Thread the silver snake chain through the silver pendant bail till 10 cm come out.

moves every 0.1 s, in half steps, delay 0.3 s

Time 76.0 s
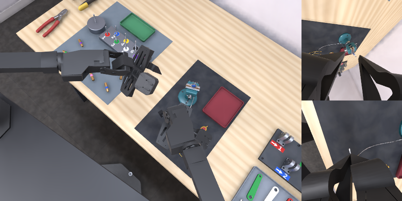C568 R522682290506600502558495581000 L510650327574565516534443575029

R500450508507500503500
R506432513511500504500
R517406519513498505500
R529386528519496506500
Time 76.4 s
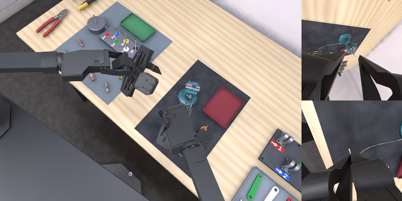C568 R522682290506600502558495581000 L510650327574565516534443575029

R552386536528490505500
R573400546535484507500
R589416557543478508500
R599432557548476507500 L502454500
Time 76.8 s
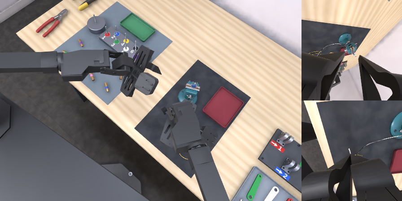C568 R525674291505600504556494582000 L510650327574565516534443575029

R603440560552476506500 L514468501
R602444562554476504500 L530484502500500490500
R600452574552478504500 L550492505501500486500
R596462585549480501500 L566500506499500482500
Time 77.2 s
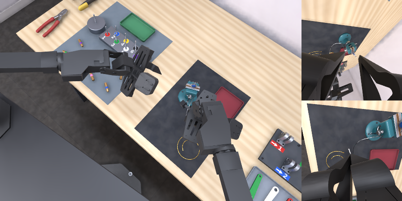C568 R538666299500597523545479587000 L510650327574565516534443575029

R575466599542484502500 L578498506500500478500
R548476611535488500500 L584494508501500474500
R508480601522492500500 L580496509500500476500
R474482585 L574496508500502476500
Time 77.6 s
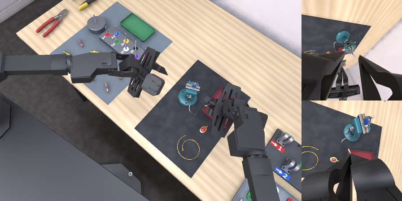C568 R555662310494588547532457585000 L517653328577562516532442575029

R454480561 L562492506502502478500
R445480543 L550488505502500480500
R454478528506498499500 L536482503501500484500
R468478518 L526478501
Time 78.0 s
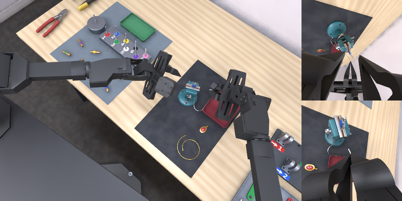C568 R558662325492583555529449581000 L529657329583554515526439574029

L518474499
hold
L509468498501500492500
hold
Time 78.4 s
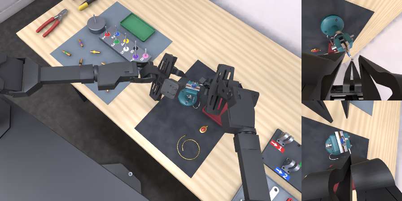C568 R550662328491583555529449581000 L533659330585550516523437574029

L507470497
hold
hold
hold
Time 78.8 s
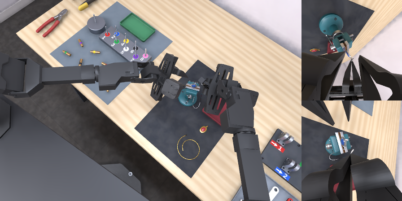C568 R550663328492583555528449581000 L534659330586549516523437574029

hold
hold
hold
hold
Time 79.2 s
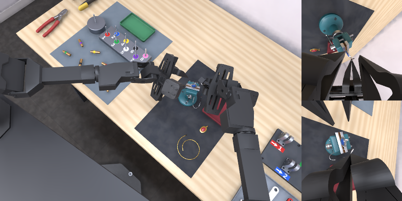C568 R550662328492583555528449581000 L534659330586549516523437574029

hold
hold
hold
R501478506506496499500
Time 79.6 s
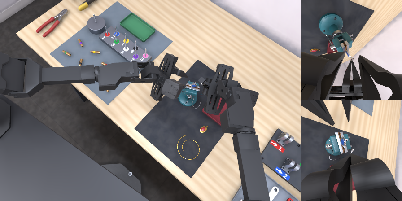C568 R550662328492583555528449581000 L534659330586549516523437574029

R501478504506490499500
R501478504505482495500
R503478505505474493500
R501476506506470489500
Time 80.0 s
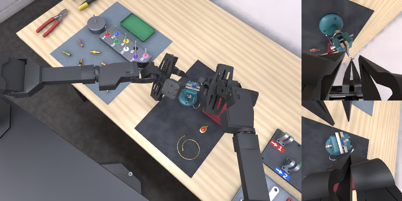C568 R550662328491583555527449582000 L534659330586549516523437574029

R500476508508466489500
R499476508508466489500
R499476508508464489500
R500476508508466489500
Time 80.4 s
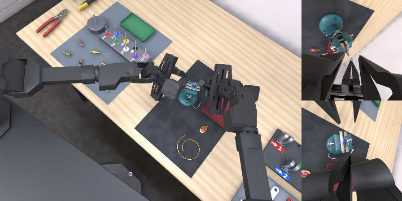C568 R550662328487583554512447584000 L534659330586549516523437574029

R499476508510464490500
R498476510510466490500
R496476509510466490500
R496476509510470492500
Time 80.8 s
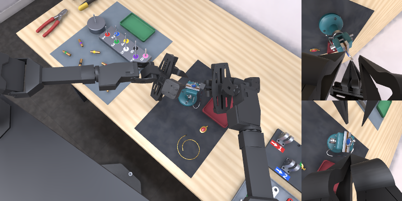C568 R549662328482583552490446583000 L534659330586549516523437574029

R497476507509476494500
R499476508509482496500
hold
R500478508506494499500
